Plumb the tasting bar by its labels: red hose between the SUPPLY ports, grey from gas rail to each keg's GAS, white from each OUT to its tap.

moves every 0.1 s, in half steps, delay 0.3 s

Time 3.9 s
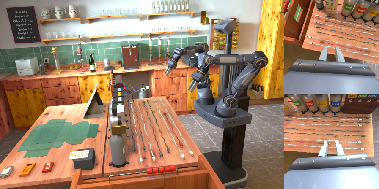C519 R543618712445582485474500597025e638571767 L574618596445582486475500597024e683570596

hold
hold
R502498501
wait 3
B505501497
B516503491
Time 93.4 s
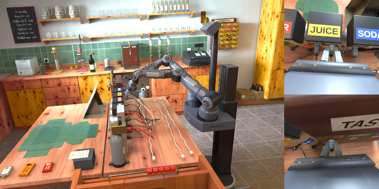C519 R446667732443582494488500599015e550594754 L453652675444583494489500599015e562609669

R483498495499500504500 L480498490498500506500
R498496499500500500500 L497496497499500502500
R504496499 L504496499
R507496498499500498500 L509496498498500499500
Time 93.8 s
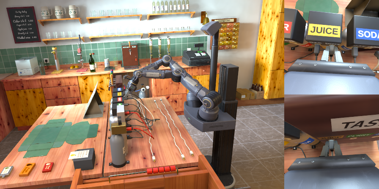C519 R446667732444582494488499599015e549594754 L453652675444583494489499599015e562609669

R505496497 L509496498
hold
R505496497500500500500
hold
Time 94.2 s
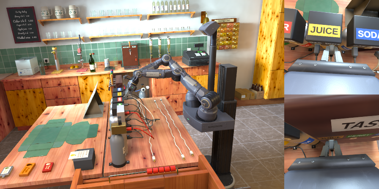C519 R446667732444583493488500599015e551592754 L453652675444583494489500599015e564607670

hold
hold
R504496499 L504496499500500500500
hold
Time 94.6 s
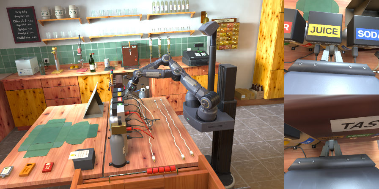C519 R446667732445583493488500599015e551592754 L453652675444583494489500599015e565607670

hold
L506496500
R506496500500500500510 L506496500500500500510
hold
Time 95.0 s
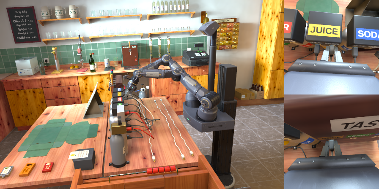C519 R446667732445583493488500599015e551592755 L453652675444583493489500599015e565607670

hold
hold
hold
hold
R502498499 L504498499
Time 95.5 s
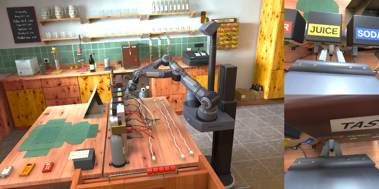C519 R447667732444583493488500599017e551592755 L454652675444583493489500599025e565607670

R508494500 L510490501
R514486502 L522480502
R518476501 L535470500502498501500
R522470502500502500500 L552464499502494501500
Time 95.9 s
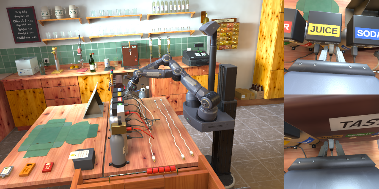C519 R447667732445583493488500599025e552592755 L454652675444583493489500599025e565607670

R528470504500506500500 L572466496500490500500
R534476506500510500500 L585472488499486502500
R538482507502514501500 L591482473499480502500e585482536
R543490509502518501500 L590490451499476502500
